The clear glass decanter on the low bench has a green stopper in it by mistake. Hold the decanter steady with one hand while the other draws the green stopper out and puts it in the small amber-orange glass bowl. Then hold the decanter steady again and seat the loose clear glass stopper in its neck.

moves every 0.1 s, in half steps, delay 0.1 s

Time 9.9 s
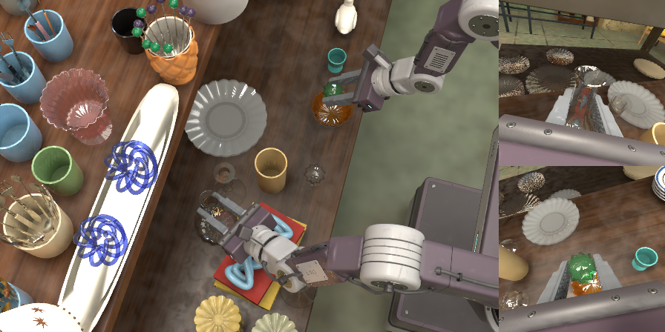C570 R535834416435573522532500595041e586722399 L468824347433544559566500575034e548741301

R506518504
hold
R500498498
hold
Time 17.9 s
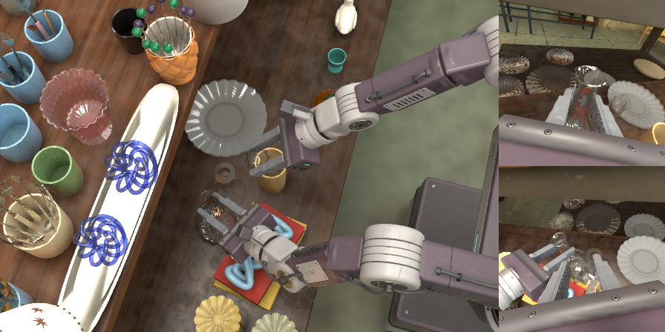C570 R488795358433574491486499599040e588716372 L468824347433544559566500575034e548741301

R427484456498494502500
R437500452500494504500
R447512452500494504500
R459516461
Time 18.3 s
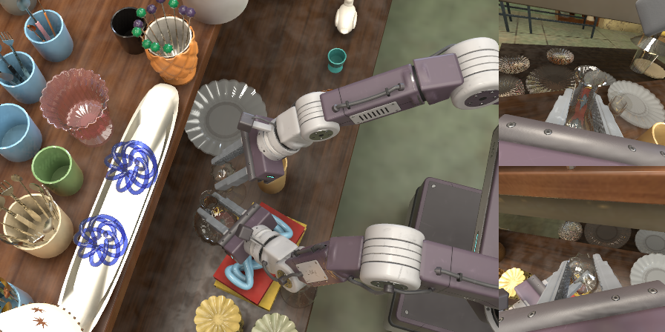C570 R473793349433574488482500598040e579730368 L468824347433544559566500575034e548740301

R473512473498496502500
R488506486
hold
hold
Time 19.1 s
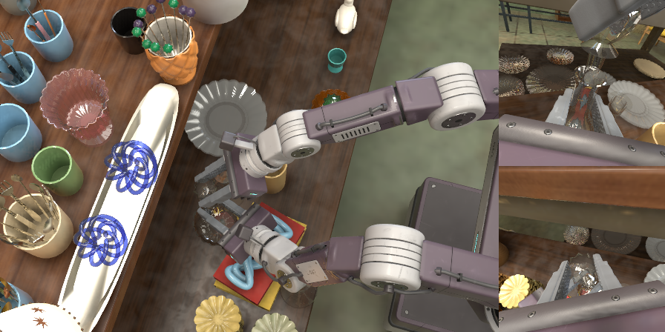C570 R468797344433573486480500598040e575738366 L468824347433544559566500575034e548740301

R502522502
R502520502
R502518500
R502520500
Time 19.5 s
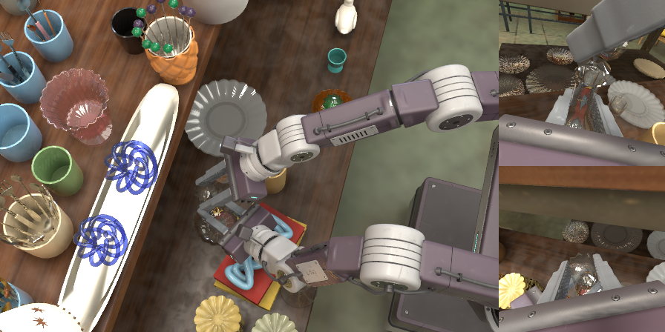C570 R468802344433573486480500598040e575739366 L468824347433544559566500575034e548740301

R502518500
hold
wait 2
R502502502500500500520
hold
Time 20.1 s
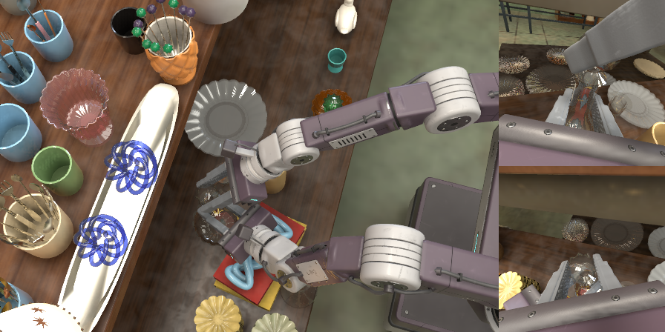C570 R467804344433573486480500598040e574740366 L468824347433544559566500575034e548740301

hold
hold
R502496500500500500500
hold
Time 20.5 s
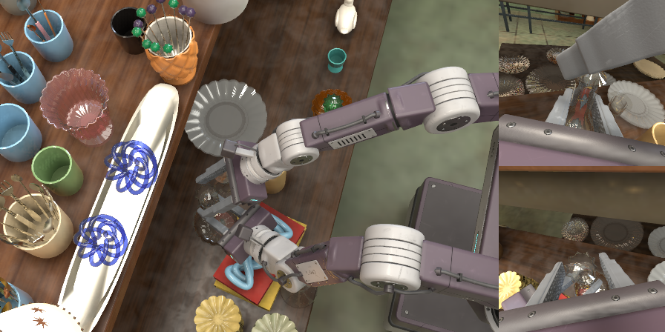C570 R468805344433573486480500598060e574740366 L468824347433544559566500575034e548740301

R508490502
R518480503
R534460507500500500505 L502498502500500502524
R554440510
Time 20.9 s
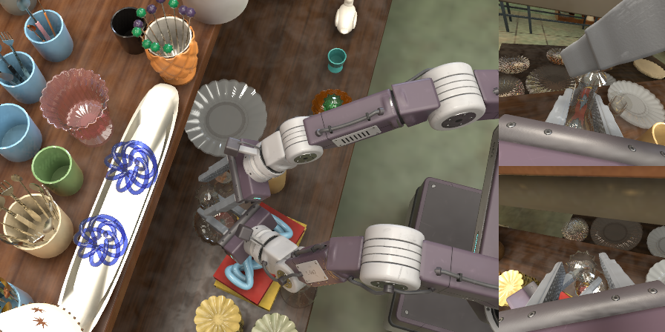C570 R471801345433573486480500598060e577733366 L468824347432544559566500575034e548740301

R566428514500500500509
R570426514 L500498500500500500500
R560436514
R544452511
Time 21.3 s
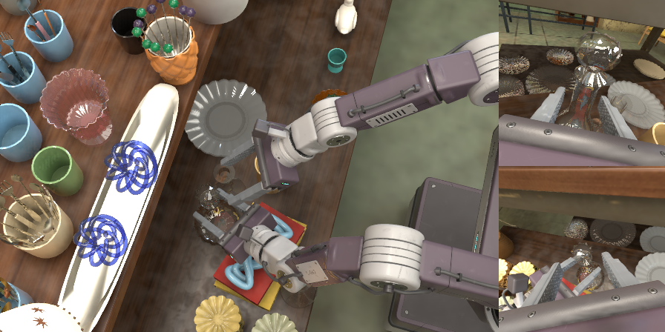C570 R484786347432572486480500598069e589715369 L468824347432544559566500575058e548741301

R526472505 L508494496
R512488502 L520488485
L535476471500500500505
L553464454
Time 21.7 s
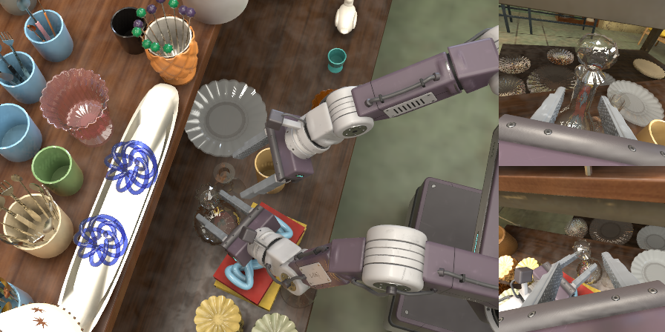C570 R487783348433573486480500598069e593712370 L471822344432544559566500575058e550737299

L564456444500502500509
L568454442
L561460450500500500500
R502498502 L545470463
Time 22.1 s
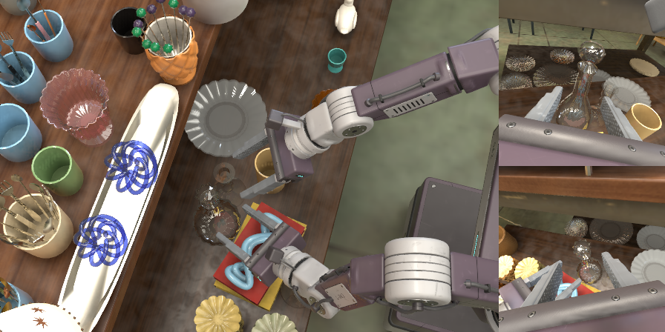C570 R488783348433573486480500598069e592712370 L485813332432544559566500575067e556724291

L527484479
L512492494
hold
hold
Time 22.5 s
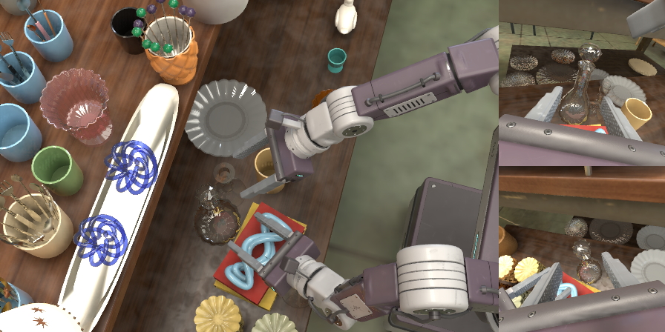C570 R488783348433573486480500598069e592712370 L488811329432544559566500575067e558722289

hold
hold
hold
L502498500
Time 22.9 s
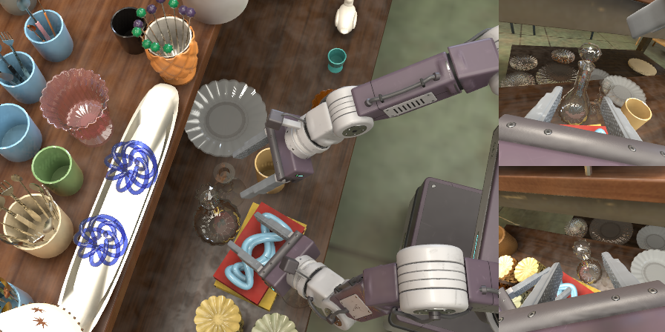C570 R488783348433573486480500598069e592712370 L488811329432544559566500575067e558722289

hold
hold
hold
hold
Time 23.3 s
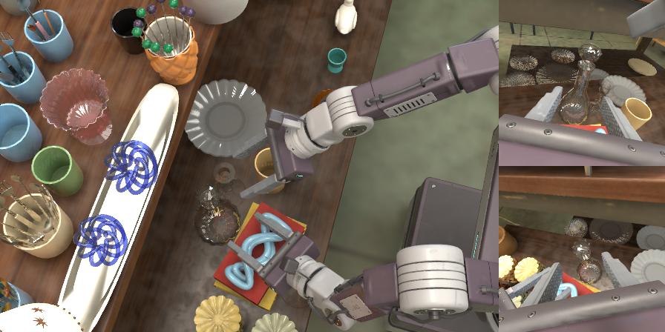C570 R488783348433573486480500598069e592712370 L488811329432544559566500575067e558722289

done
